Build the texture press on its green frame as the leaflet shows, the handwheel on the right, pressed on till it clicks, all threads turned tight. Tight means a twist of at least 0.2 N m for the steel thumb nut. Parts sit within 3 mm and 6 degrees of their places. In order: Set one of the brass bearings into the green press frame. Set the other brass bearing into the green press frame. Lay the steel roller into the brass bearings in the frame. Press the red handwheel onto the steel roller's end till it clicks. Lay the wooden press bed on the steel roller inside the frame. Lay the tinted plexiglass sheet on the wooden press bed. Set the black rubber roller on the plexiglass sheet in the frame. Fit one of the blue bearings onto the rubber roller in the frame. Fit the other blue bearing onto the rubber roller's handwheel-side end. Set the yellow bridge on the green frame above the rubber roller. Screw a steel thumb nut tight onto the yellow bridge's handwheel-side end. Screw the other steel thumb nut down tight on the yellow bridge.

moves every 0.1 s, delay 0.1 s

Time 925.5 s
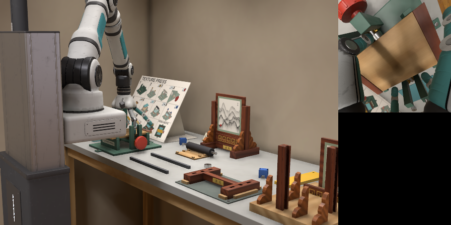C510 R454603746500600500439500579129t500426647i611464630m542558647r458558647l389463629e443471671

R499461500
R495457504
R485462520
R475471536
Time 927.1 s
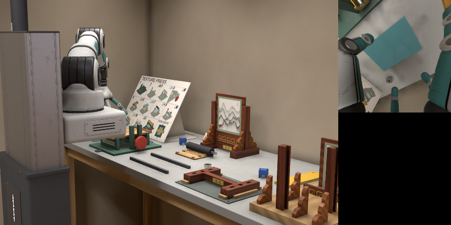C510 R423602793500600499439501579129t500426647i611464630m542558647r458558647l389463629e429510695

hold
hold
Rt500496500m498496500r502496500
hold
Rm498497500
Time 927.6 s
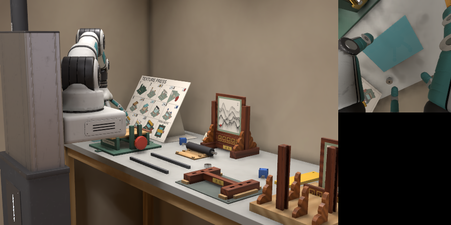C510 R423603793500600500439500579128t500424647i611464630m541557647r459556647l389463629e429511695

Rr501499500
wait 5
R499513497
R500527497
R500535497
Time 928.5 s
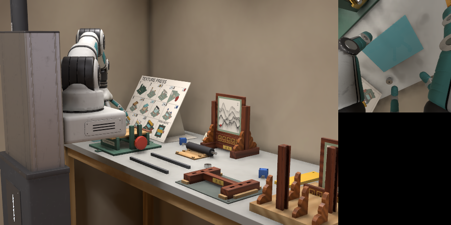C510 R423607793500600499439500579126t500422647i611464630m540555647r460555647l389463629e429513696

R500532498501500500500
R500525498
R500515498
R500506498
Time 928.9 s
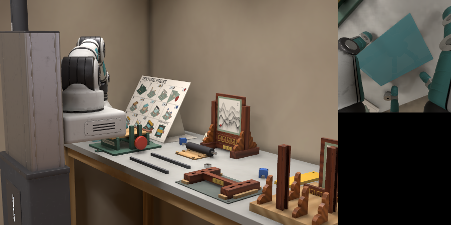C510 R423618793500600500439500579126t500422647i611464630m540555647r460555647l389463629e429519697

hold
hold
hold
hold
Rt500516501m490487500r510487500
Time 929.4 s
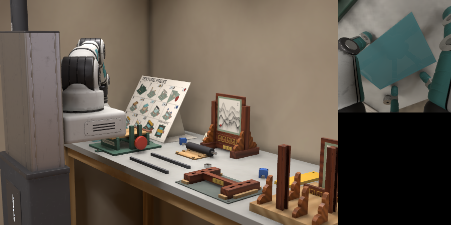C510 R423620793500600500439500579126t500422647i611464630m540555647r460555647l389463629e429520697

hold
Rt500514500m491487500r509487500
Rt500511498m492488499r508488499
R500500498t500511498m492488499r508487498
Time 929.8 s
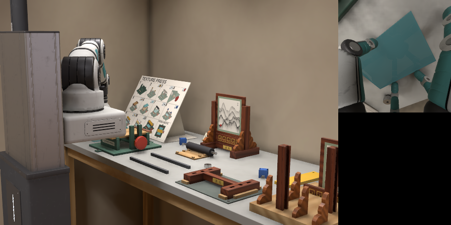C510 R423620793500600500439500579098t500436648i611464630m531544647r469543647l389463629e429520697

Rt500515497m492486497r508486497
Rt500520497m493486497
Rt500524497m494486497
Rt500529496
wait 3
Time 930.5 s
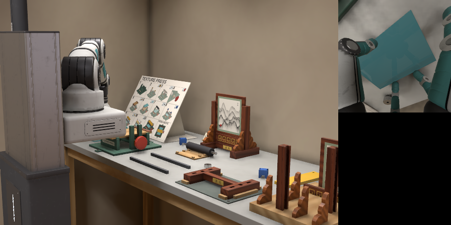C510 R423620793500600500439499579097t500436646i611464630m529544647r471544647l389463629e429520697

R499495499
R499489499
R500482499
R500478498
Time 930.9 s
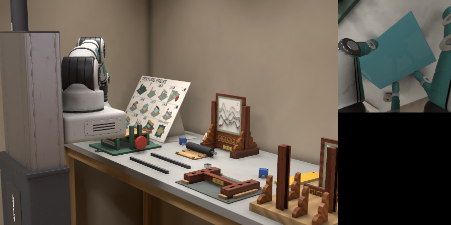C510 R423618793500600500439500579097t500437646i611464630m529544647r471545647l389463629e429519697

R500477498
R500479498
R500487498
hold
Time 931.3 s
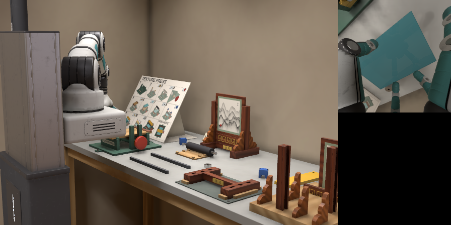C510 R423609793500600500439500579097t500437646i611464630m529545647r471545647l389463629e429513696

hold
hold
R503487494
R506474489
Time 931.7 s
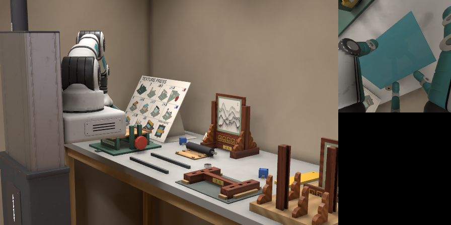C510 R423608792500600500439500579097t500437646i611464630m529545647r471545647l389463629e429511695

R509462485500500500500
R510459482
R511457482499500501500
R512457482
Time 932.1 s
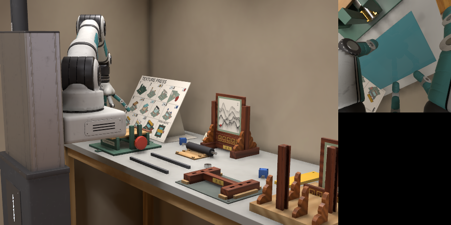C510 R427594786500600500439500579097t500437646i611464630m529545647r471545647l389463629e430498691

R513457480
R513459478
R515462475
R518467472499500501500
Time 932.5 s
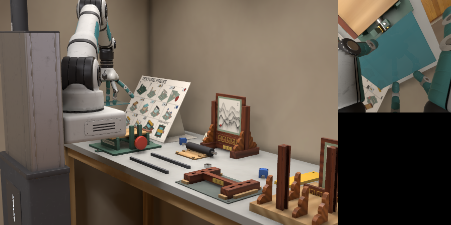C510 R432576778499600500439499579097t500437646i611464630m529545647r471545647l389463629e433483682

R521481467
R523497464
R523512464499501500500
R522520465
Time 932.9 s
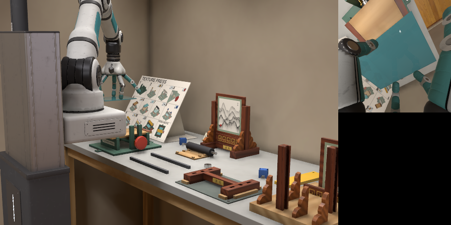C510 R441571764498600499439499579097t500437646i611464630m529545647r471545647l389463629e437471671

R521524467499500501500
R520525469
R516521474
R511515481
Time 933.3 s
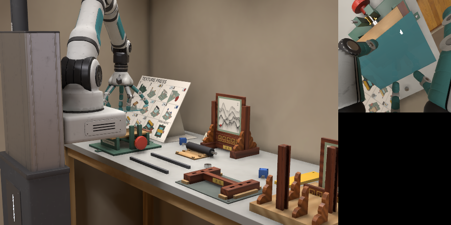C510 R450582751496600498439499579097t500437646i611464630m529545647r471545647l389463629e441466665

R506507490
R502502496
hold
hold
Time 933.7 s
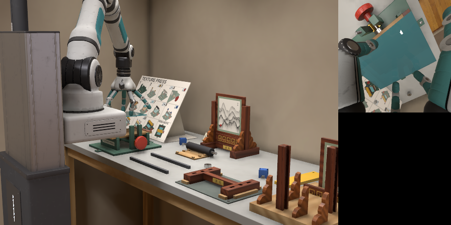C510 R452585747497600498439499579097t500437646i611464630m529545647r471545647l389463629e442465664

R500507498
R501517498
R501525498
R500526499
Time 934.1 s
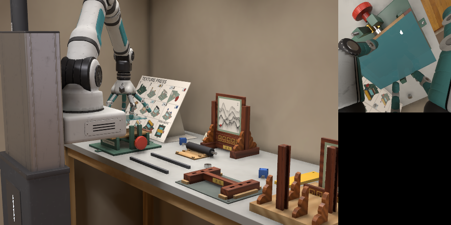C510 R453590747497600498439500579097t500437646i611464630m529545647r471545647l389463629e442467666

R499524499
R499521499
R500515498
R500509499
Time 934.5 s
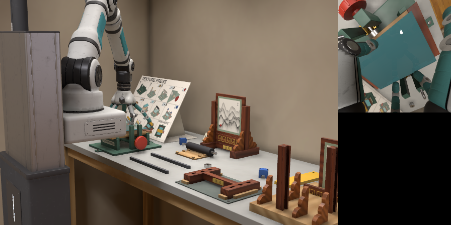C510 R453601747497600498439500579097t500437646i611464630m529545647r471545647l389463629e443471671

R501503499
R501500499
R501499499501501500500
R500500499502501499500
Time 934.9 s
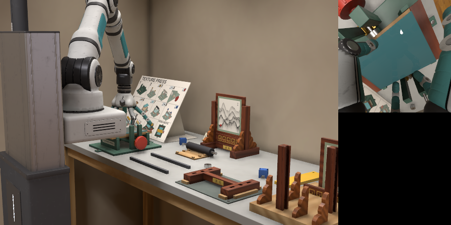C510 R453603747497600498439499579097t500437646i611464630m529545647r471545647l389463629e443473672

R499501499502500498500
hold
R499500498501500499500
hold
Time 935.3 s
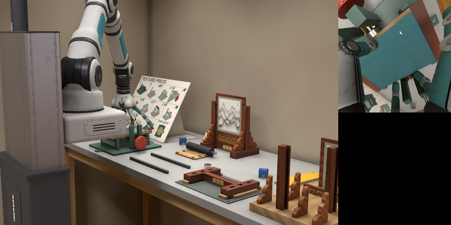C510 R453604747499600500440499580097t500437646i611464630m529545647r471545647l389463629e443472672

hold
hold
Rt500483499m508511500r492511500
Rt500478497m510514500r490513500
Rt500474495r490514500
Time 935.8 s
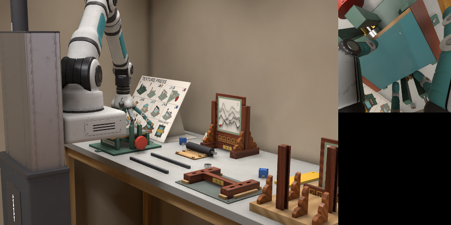C510 R453604747499600501440499580105t500432646i611464630m532547648r469548648l389463629e443472672

Rt500492499m504505499r496505499
Rt500507502m499497499r500497499
Rt500512504m498495500r501495500
Rt500509503m499496500r501496500
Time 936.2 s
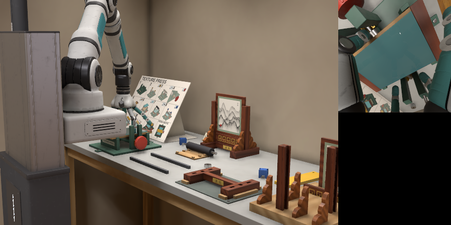C510 R453604747499600501440499580125t500421645i611464630m538555647r462555647l389463629e443472672

Rt500505501
hold
Rr500499500
hold
hold
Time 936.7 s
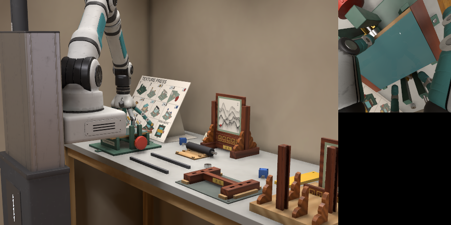C510 R453604747499600501440499580117t500428647i611464630m537552647r463552647l389463629e443472672

R500487498
R500473498
R501463498500503500500
R504460497500508500500
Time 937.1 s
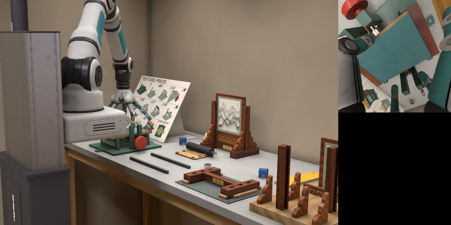C510 R453597747499600501440499580117t500428647i611464630m537552647r463552647l389463629e442469669

R519463492500519500500
R535469484499528500500
R546479479499530500500
R551488478499529500500
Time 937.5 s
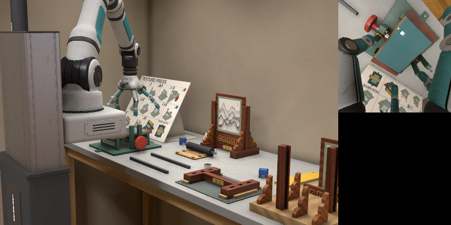C510 R466582741499600501473499596117t500428647i611464630m537552647r463552647l389463629e446462659

R552495477499528500500
R552499477500527499500
R552503477500526499500
R552506477500525499500
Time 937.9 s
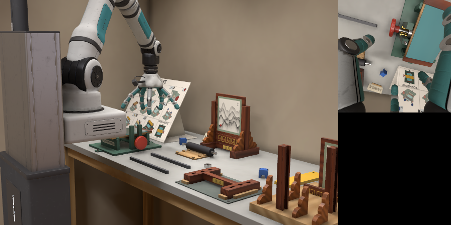C510 R486581733499600501509499600117t500428647i611464630m537552647r463552647l389463629e452461655

R552510478500526500500
R551514478499526500500
R549518478499526499500
R547521479500526499500
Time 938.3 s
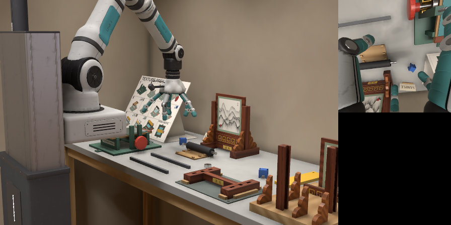C510 R508586724499600500546501589117t500428647i611464630m537552647r463552647l389463629e462463654

R545523480500525499500
R542524481500523499500
R532521485500518499500
R521514490500513499500
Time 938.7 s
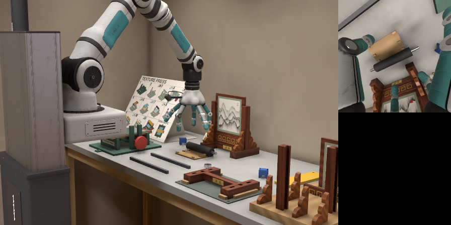C510 R527597716499600500574501567117t500428647i611464630m537552647r463552647l389463629e473470655

R510506495500507499500
hold
hold
hold
